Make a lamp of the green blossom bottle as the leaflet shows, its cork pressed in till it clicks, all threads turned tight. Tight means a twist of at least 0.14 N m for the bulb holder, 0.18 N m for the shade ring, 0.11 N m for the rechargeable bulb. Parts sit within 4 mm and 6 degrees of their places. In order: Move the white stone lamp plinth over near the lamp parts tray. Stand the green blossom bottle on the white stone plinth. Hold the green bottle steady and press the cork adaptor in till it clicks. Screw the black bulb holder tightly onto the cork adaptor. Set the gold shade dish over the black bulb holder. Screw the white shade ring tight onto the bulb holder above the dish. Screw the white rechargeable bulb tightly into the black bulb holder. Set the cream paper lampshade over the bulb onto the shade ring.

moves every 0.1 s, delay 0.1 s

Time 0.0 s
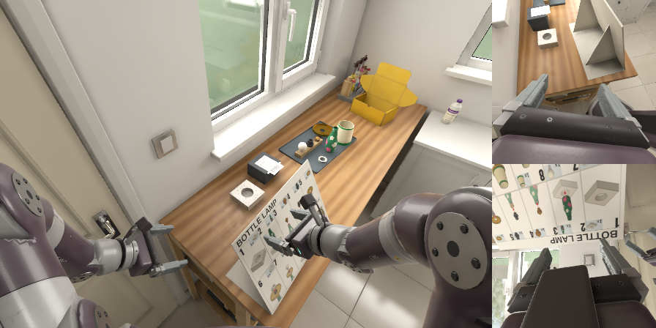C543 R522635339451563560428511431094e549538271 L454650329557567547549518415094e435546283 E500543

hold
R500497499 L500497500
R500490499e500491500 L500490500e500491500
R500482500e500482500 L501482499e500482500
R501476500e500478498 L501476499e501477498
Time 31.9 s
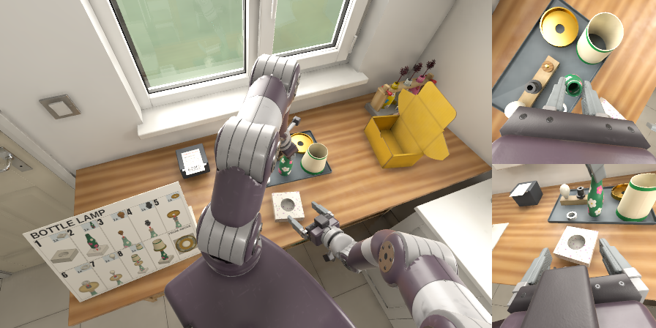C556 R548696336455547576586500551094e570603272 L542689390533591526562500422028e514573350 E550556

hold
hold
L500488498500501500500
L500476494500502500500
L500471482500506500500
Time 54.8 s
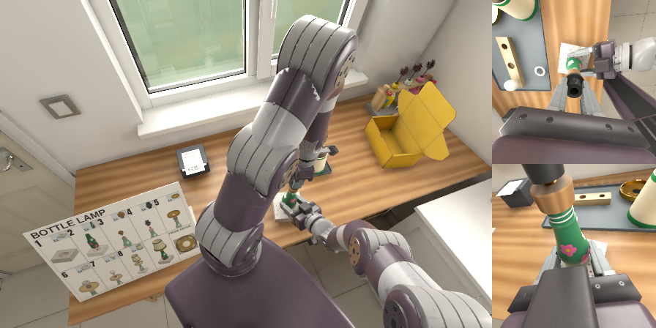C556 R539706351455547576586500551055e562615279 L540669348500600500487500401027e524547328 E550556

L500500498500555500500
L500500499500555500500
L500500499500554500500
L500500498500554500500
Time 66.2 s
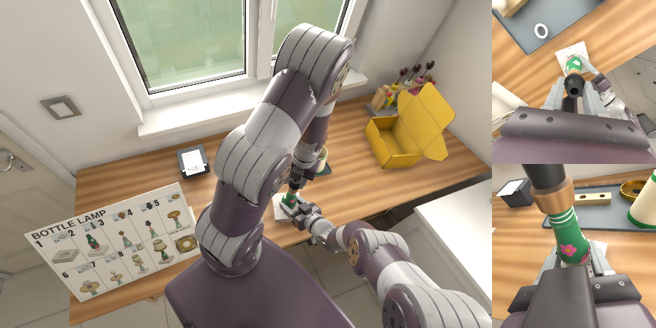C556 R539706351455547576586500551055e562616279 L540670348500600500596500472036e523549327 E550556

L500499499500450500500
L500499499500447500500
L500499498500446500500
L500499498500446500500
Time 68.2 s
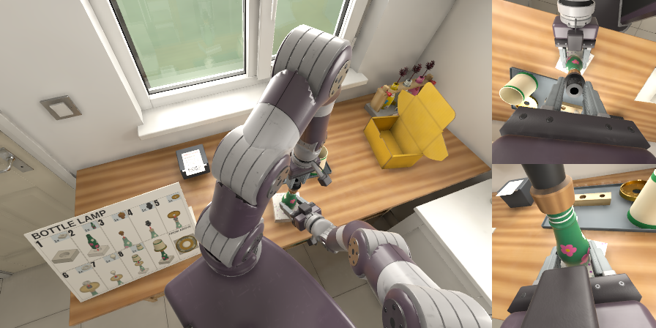C556 R539706351455547576586500551055e562616279 L540670348500600500416500445036e523549327 E550556

L500499498500446500500
L500499499500446500500
L499499499500446500500
L499499498500446500500
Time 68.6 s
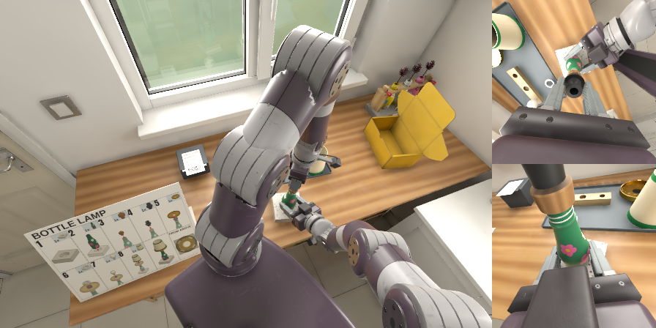C556 R539706351455547576586500551055e562616279 L540670348500600500484500401036e523549327 E550556

L500499498501447500500
L500499499501454500500
L500499499500464500500
L500499498500480500500
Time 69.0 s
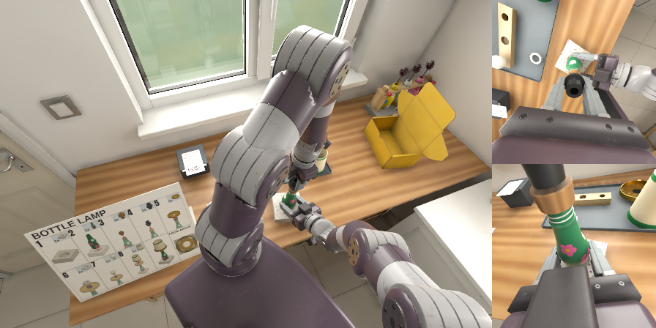C556 R539706351455547576586500551055e562616279 L540670348500600500555500416036e523549326 E550556

L500499498500493500485
hold
hold
hold
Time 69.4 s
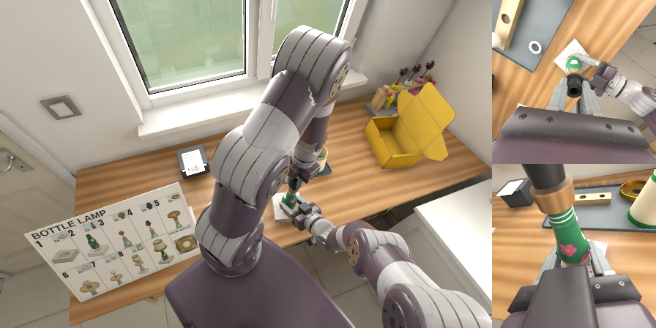C556 R539706351455547576586500551055e562616279 L540670348500600500564500423027e523549326 E550556

hold
L500499499500501500492
hold
hold
L500499498501515500500
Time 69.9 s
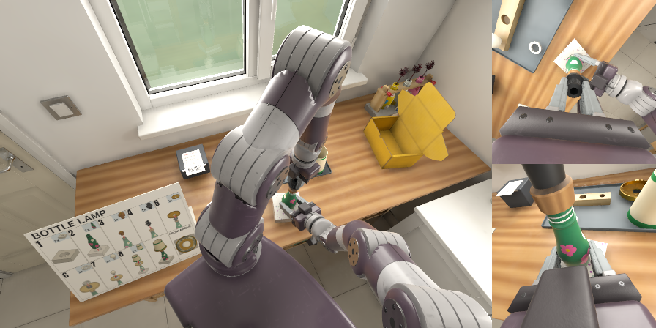C556 R539706351455547576586500551055e562616279 L540670348500600500564500423027e523549326 E550556

L500499498501531500500
L500499498500542500500
L500499499500550500500
L500499499500553500500
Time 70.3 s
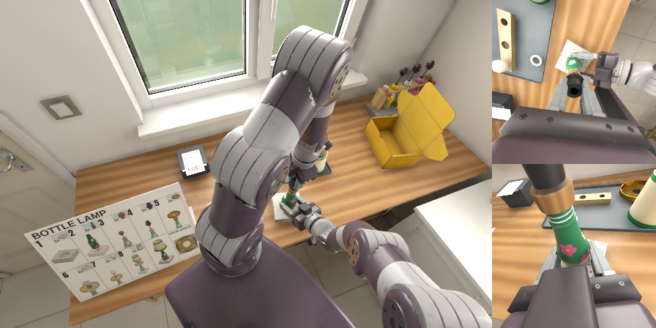C556 R539706351455547576586500551055e562616279 L540670348500600500518500402027e523549326 E550556

L500499499500554500500
L500499498500554500500
L500499498500554500500
L500499499500554500500
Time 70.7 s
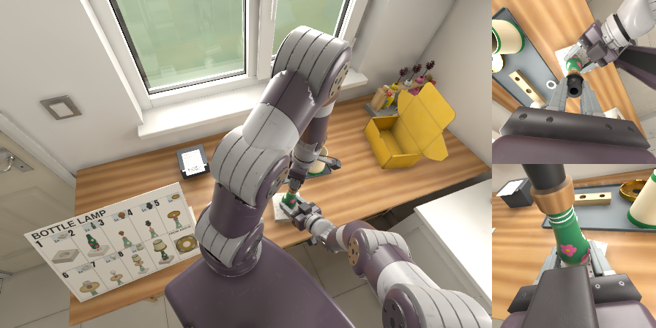C556 R539706351455547576586500551055e562616279 L540670348500600500440500420027e523549326 E550556

L500499499500554500500
L500499498501554500500
L500499498501554500500
L500499499500554500500
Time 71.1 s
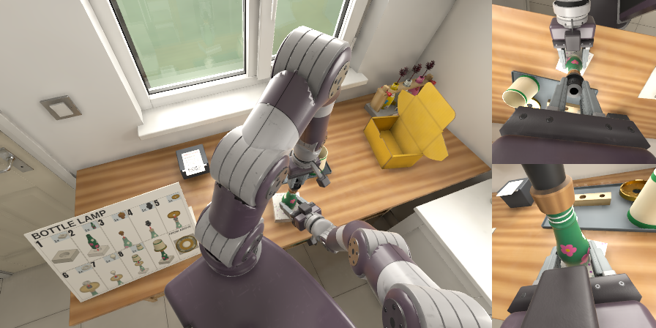C556 R539706351455547576586500551055e562616279 L540671348500600500400500500027e523549326 E550556

L499499499500554500500
L499499499501554500500
L500499498501554500500
L500499499501554500500
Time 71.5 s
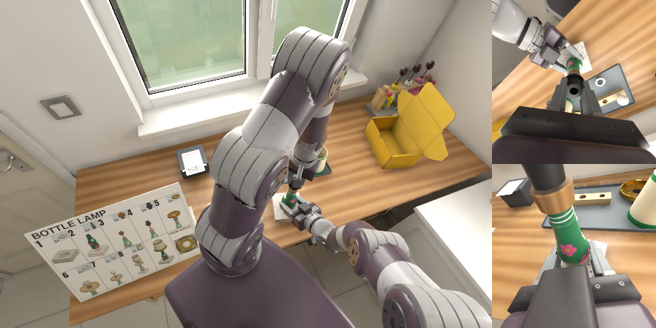C556 R539706351455547576586500551055e562616279 L540671348500600499432500573027e523549326 E550556

L500499499500554500500
L500499499501554500500
L500499498501554500500
L500499499501554500500
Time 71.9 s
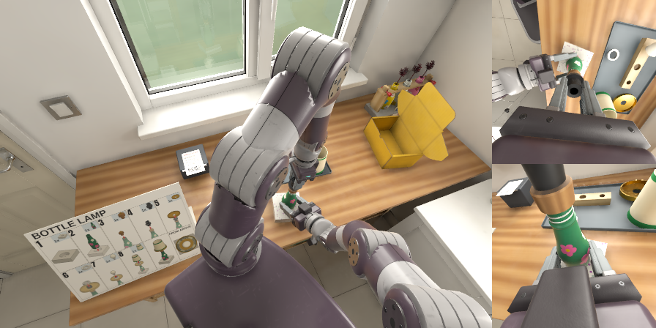C556 R539706351455547576586500551055e562616279 L540671348499600500508501600027e523549326 E550556

L500499499500554500500
L500499499500554500500
L500499499501554500500
L500499498501554500500
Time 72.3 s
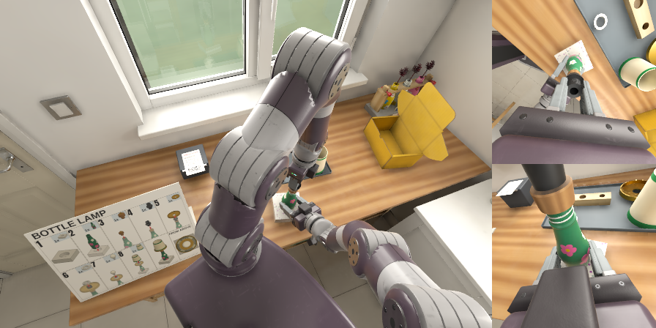C556 R539706351455547576586500551055e562616279 L540671348499600500579501561027e523550326 E550556

L500499498500554500500
L500499499500554499500
L499499499500552499500
L500499499501546500500
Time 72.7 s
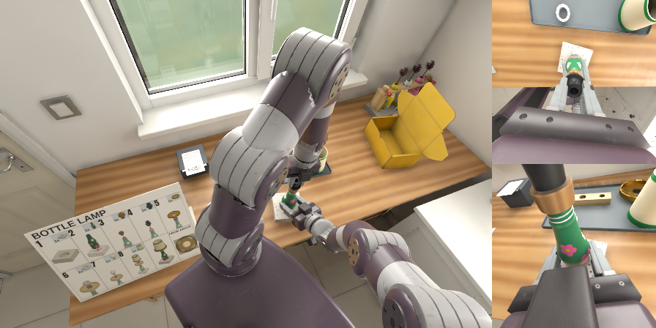C556 R539706351455547576586500551055e562616279 L540671348500600500599500485027e523550326 E550556

L500499498501536500500
L500499498500521500500
hold
hold
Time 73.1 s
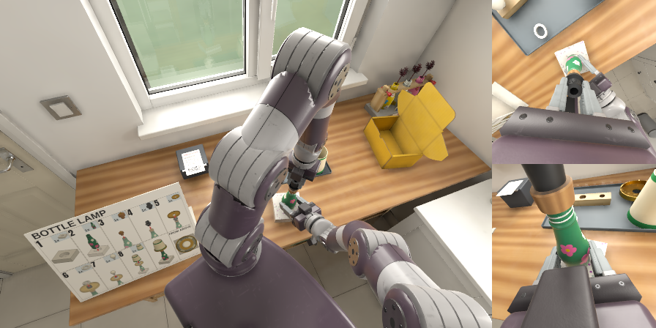C556 R539706351455547576586500551055e562616279 L540671348500600500588500452027e523550326 E550556

hold
L500499499500500500512
hold
hold
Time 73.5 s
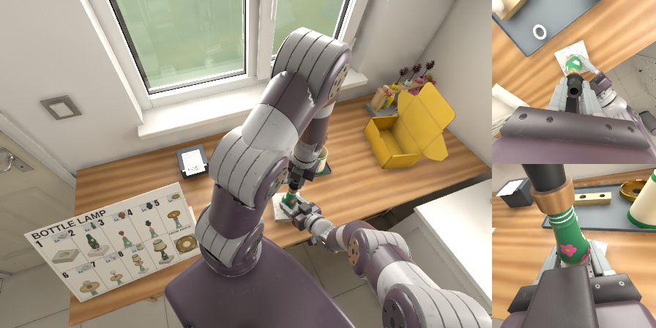C556 R539706351455547576586500551055e562616279 L540671348500600500588500452039e523550326 E550556

hold
L500499498501492500500
L500499498500478500500
L500499498500465500500
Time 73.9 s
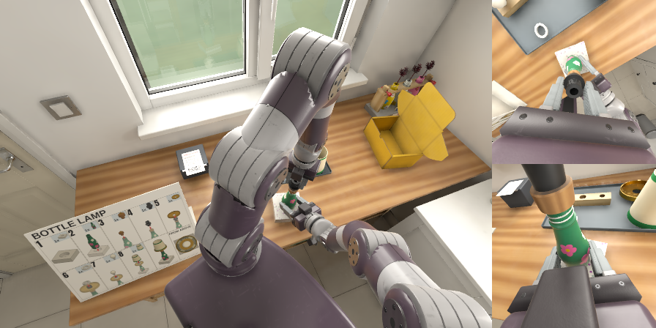C556 R539706351455547576586500551055e562616279 L540671348500600500594500466039e523550326 E550556

L500499499500455500500
L500499499500450500500
L499499498500448500500
L500499498500448500500
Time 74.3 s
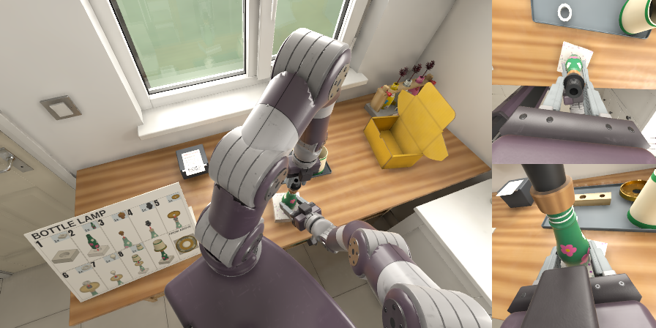C556 R539706351455547576586500551055e562616279 L540671348500600500593500538039e523550326 E550556

L500499498500448500500
L500499499500448500500
L500498499500448500500
L500498498500448500500
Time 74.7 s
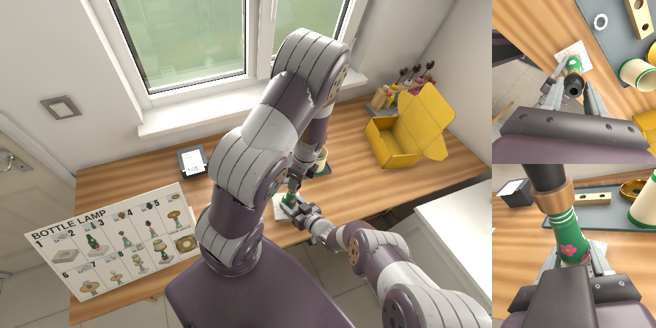C556 R539706351455547576586500551055e562616279 L540671348500600500538500593039e522550326 E550556

L500499498500448500500
L500499498500453500500
L500499499500460500500
L500499499500472500500
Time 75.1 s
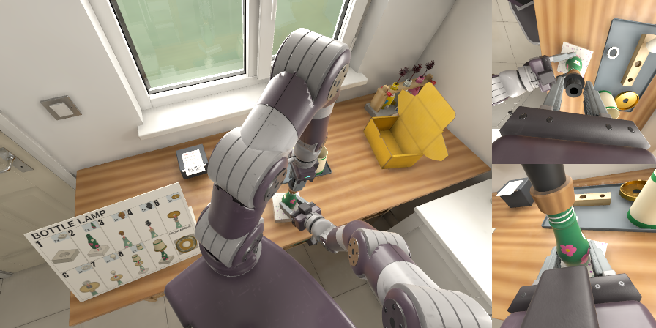C556 R539706351455547576586500551055e562616279 L540671348500600500463500593039e522550326 E550556

L499499498500488500500
L499499498500498500483
L500499498500500500500
hold
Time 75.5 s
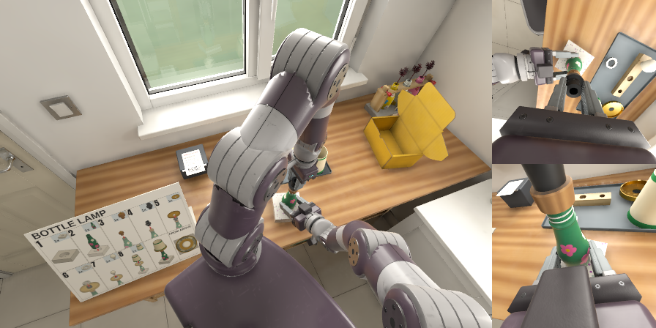C556 R539706351455547576586500551055e562616279 L540671348500600500457500590027e522550326 E550556

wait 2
L500499499500500500493
hold
L500499498500500500504
hold
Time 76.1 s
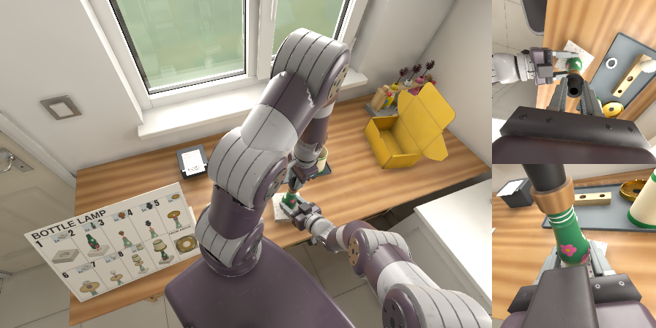C556 R539706351455547576586500551055e562616279 L540671348499600500457500591027e522550326 E550556

hold
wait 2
L500499499500515500500
L500499499500531500500
L500500498500543500500
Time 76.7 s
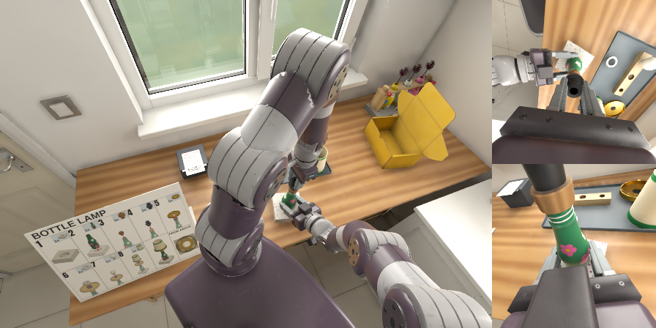C556 R539706351455547576586500551055e562616279 L540671348499600500473500596027e522550326 E550556

L500500498500549500500e502499503
L500499498500543500500
L500499499500534500500
L500499498500530500500
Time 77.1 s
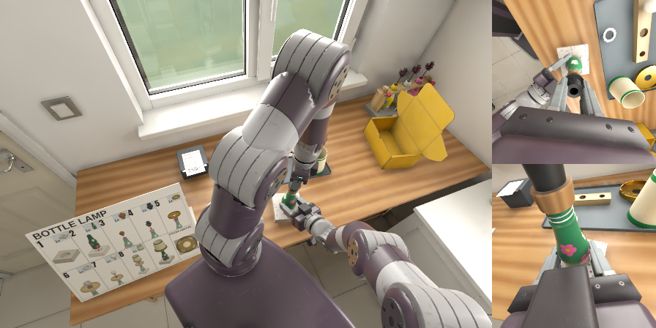C556 R539707351455547576586501551055e562617279 L540672348499600500542500591027e523550326 E550556

L500499498500528500500
L500499498500522500500
R500499499500500500500 L500499498500495500500
hold
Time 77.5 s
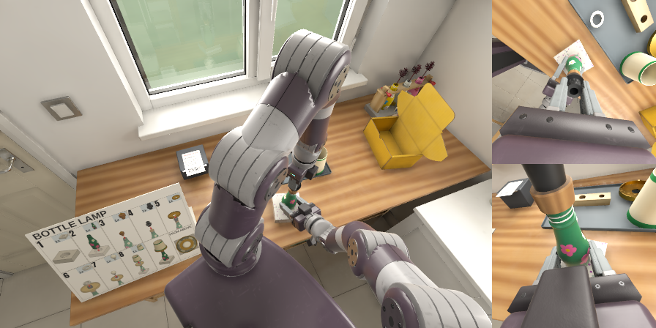C556 R539707351455547576586500551055e562617279 L540672348500600500564500577027e523550326 E550556

hold
hold
hold
L500499499500512500500
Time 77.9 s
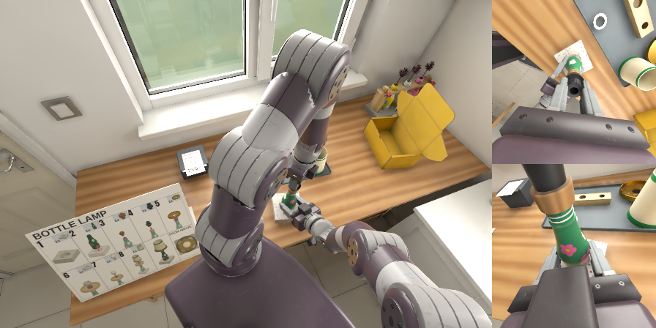C556 R539707351455547576586500551055e562617279 L540672348500600500557500582026e523550326 E550556

L500499499500525500500
L500499498500533500500
L500499498501536500500
L500499498500535500490
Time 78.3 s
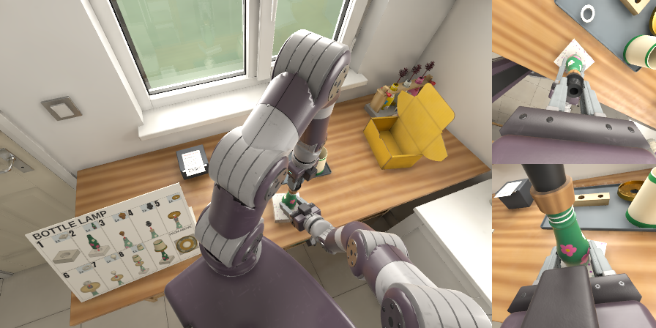C556 R539707351456547577587500550055e562617279 L540672348500600500590500544027e523550326 E550556

R500499498 L500499498500530500500
L499499499500518500500
L499499499500506500494
hold
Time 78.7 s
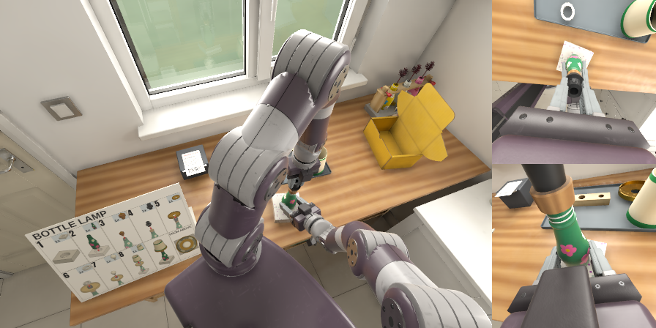C556 R539707351456547576587500550055e562617279 L540672348500600499597500524025e523550326 E550556

L500499498
hold
hold
hold
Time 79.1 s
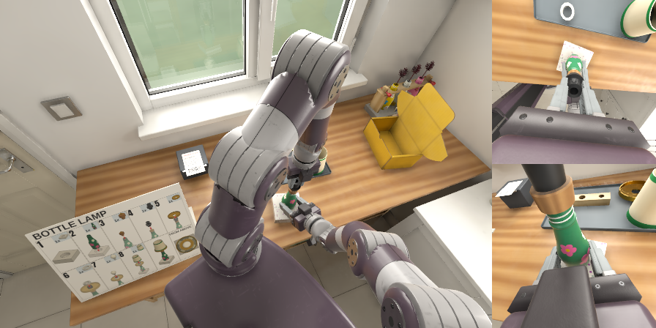C556 R539707351455547576586500550055e562617279 L540672348500600500597500524025e523550326 E550556

L500499498500501500515
hold
hold
hold
L499491499
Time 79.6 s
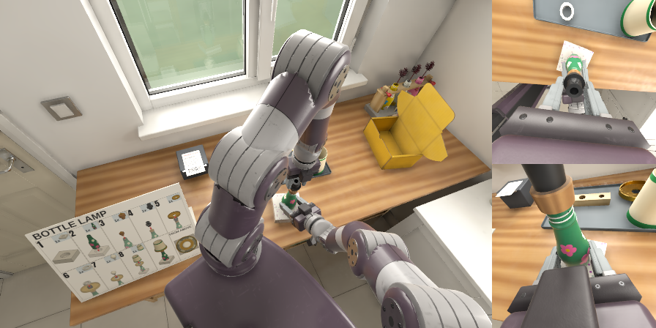C556 R539707351455547576586500551055e562617279 L540672348500600499597500523040e523550326 E550556

L499477500501500500500
L500473505502500502494
L501479514503500504500
L502492528507500507492
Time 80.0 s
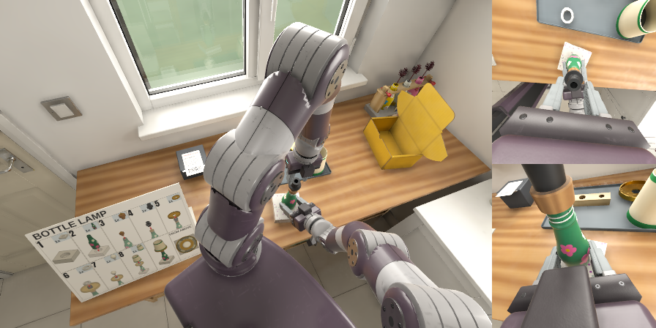C556 R539707351455547576586500550055e562617279 L540662351497600502597502523034e520545322 E550556

L502508540513501509500
L502521549519503507497
L504528552524505502500
L507531552523508498500
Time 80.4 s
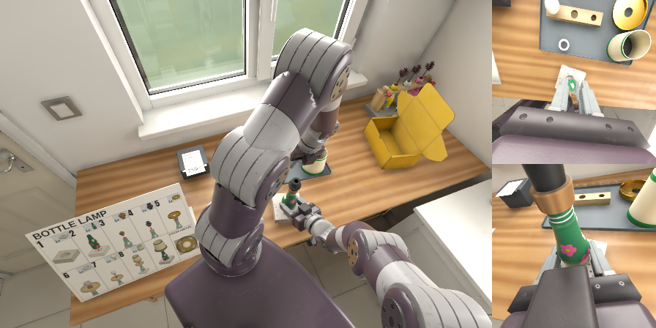C556 R539707350455547576586501551055e562617279 L541669369488597523597507521023e525555329 E550556

L508532550519510497500
L508533550512511496500
L508535549504512494500
L507536548499511495500
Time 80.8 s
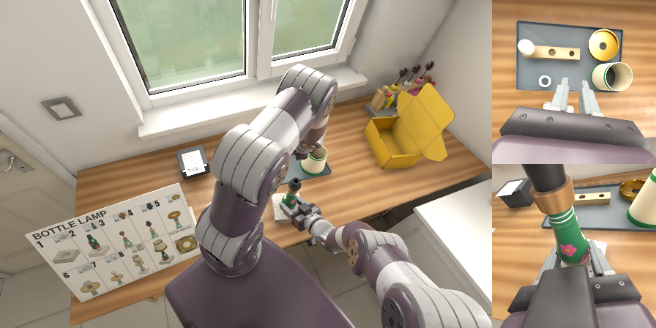C556 R539707351455547576586500550055e562617279 L545684392498590543600499507023e525575339 E550556

L506536549499510499500
L506534547501509502500
L505531543503508502500
L504525537505506501500
